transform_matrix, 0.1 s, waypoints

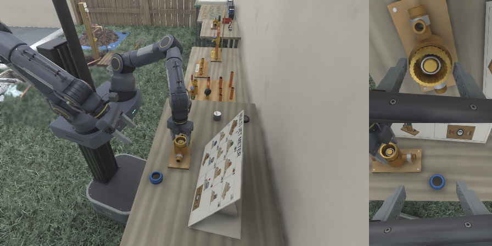R 395 -256 1116, 58 21 -79, 33 -94 0, 74. L 517 -66 941, 0 1 -100, 99 -11 0, 68. Base. Camera 811 -722 1673, -29 70 -66, 93 37 -1
right matrix: 0.740 0.335 0.584 0.395 0.263 -0.942 0.207 -0.256 0.619 0.001 -0.785 1.116; gripper: 0.074
left matrix: 0.106 0.994 -0.003 0.517 0.994 -0.106 0.007 -0.066 0.006 -0.004 -1.000 0.941; gripper: 0.068
base: 0.000 0.000 0.000

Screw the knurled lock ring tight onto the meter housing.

right matrix: 0.739 0.338 0.582 0.395 0.267 -0.941 0.208 -0.256 0.618 0.001 -0.786 1.116
left matrix: -0.539 0.842 -0.005 0.518 0.842 0.539 0.005 -0.065 0.007 -0.001 -1.000 0.942
